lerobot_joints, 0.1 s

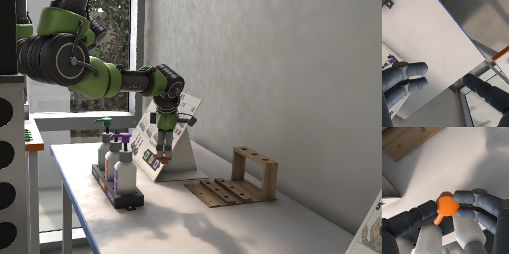R joints -8 -26 112 26 -56 135, 333 -148 117, -2 -2 -100, -72 -69 3, 21, tips 0 -19 128, 12 19 130, -12 20 130. L joints 18 -7 118 -42 -107 -102, 367 385 242, 0 0 -100, -34 94 0, 45, tips 0 32 130, 12 -31 131, -12 -31 131. Torso joints 816. Base. Camera -479 -1051 464, 69 69 -20, 71 -70 5
{"right_j1.pos": -8.1, "right_j2.pos": -26.2, "right_j3.pos": 112.0, "right_j4.pos": 25.7, "right_j5.pos": -55.6, "right_j6.pos": 135.3, "right_grip.pos": 17, "right_thumb_x.pos": 0.0, "right_thumb_y.pos": -18.6, "right_thumb_z.pos": 128.0, "right_index_x.pos": 11.5, "right_index_y.pos": 18.6, "right_index_z.pos": 129.6, "right_middle_x.pos": -11.5, "right_middle_y.pos": 20.2, "right_middle_z.pos": 130.0, "left_j1.pos": 17.6, "left_j2.pos": -7.0, "left_j3.pos": 117.5, "left_j4.pos": -42.1, "left_j5.pos": -107.1, "left_j6.pos": -101.9, "left_grip.pos": 36, "left_thumb_x.pos": 0.0, "left_thumb_y.pos": 31.7, "left_thumb_z.pos": 129.5, "left_index_x.pos": 11.5, "left_index_y.pos": -30.8, "left_index_z.pos": 130.8, "left_middle_x.pos": -11.5, "left_middle_y.pos": -30.8, "left_middle_z.pos": 130.8, "t1.pos": 815.9, "forward.pos": 0.0, "left.pos": 0.0, "turn_left.pos": 0.0}

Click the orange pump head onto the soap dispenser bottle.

{"right_j1.pos": -16.1, "right_j2.pos": -26.1, "right_j3.pos": 119.5, "right_j4.pos": 30.4, "right_j5.pos": -68.7, "right_j6.pos": 127.8, "right_grip.pos": 5, "right_thumb_x.pos": 0.0, "right_thumb_y.pos": -3.8, "right_thumb_z.pos": 120.0, "right_index_x.pos": 11.5, "right_index_y.pos": 6.9, "right_index_z.pos": 123.9, "right_middle_x.pos": -11.5, "right_middle_y.pos": 6.5, "right_middle_z.pos": 123.4, "left_j1.pos": 17.6, "left_j2.pos": -7.0, "left_j3.pos": 117.5, "left_j4.pos": -42.1, "left_j5.pos": -107.1, "left_j6.pos": -101.9, "left_grip.pos": 36, "left_thumb_x.pos": 0.0, "left_thumb_y.pos": 31.9, "left_thumb_z.pos": 129.1, "left_index_x.pos": 11.5, "left_index_y.pos": -30.8, "left_index_z.pos": 130.1, "left_middle_x.pos": -11.5, "left_middle_y.pos": -30.8, "left_middle_z.pos": 130.1, "t1.pos": 815.9, "forward.pos": 0.0, "left.pos": -0.1, "turn_left.pos": 0.0}
